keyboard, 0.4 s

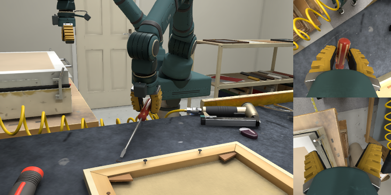R -329 96 1152, 0 100 0, 38 0 -92, 87. L 6 252 775, 7 95 30, 95 2 -30, 27. Camera 323, 1 28 96, 100 -2 0

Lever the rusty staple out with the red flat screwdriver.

L> d3 f33 w8 k10 j2 x8
